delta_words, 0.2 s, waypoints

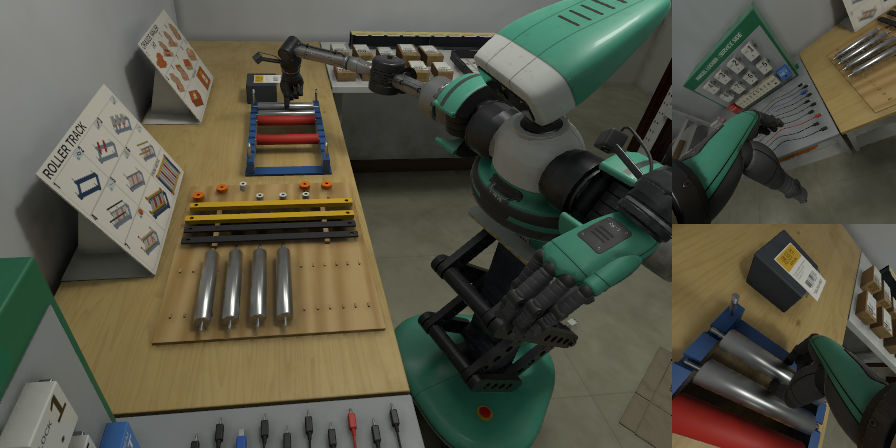R -137 661 1478, 5 97 -25, -7 25 96, 11, tips 21 30 124, 15 68 125, 6 45 63, -10 43 56, -22 42 51. L 274 408 371, 0 100 0, 96 0 28, 96, tips 15 12 123, 21 -106 124, 4 -106 125, -13 -107 122, -28 -104 102. Base. Camera 710, 3 62 78, 100 -4 0

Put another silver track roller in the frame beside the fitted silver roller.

R left 1 down 3 tipaway 0 close 11t500520493i504478493m500500500r500500500l500500500 L right 0 B500500500
